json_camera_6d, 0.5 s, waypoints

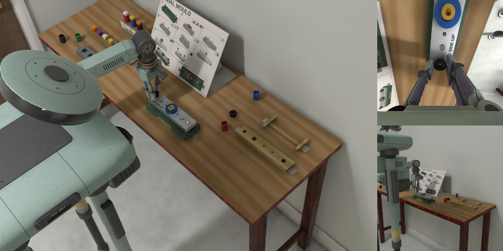R -131 -131 1904, 10 64 76, -65 62 -44, 28. Base. Camera 1437, -9 -64 -76
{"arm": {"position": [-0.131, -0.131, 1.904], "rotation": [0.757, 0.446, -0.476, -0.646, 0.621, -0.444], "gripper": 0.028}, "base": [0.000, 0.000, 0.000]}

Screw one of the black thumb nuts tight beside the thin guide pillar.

{"arm": {"position": [-0.131, -0.131, 1.903], "rotation": [-0.259, 0.749, -0.609, -0.961, -0.136, 0.241], "gripper": 0.000}, "base": [0.000, 0.000, 0.000]}
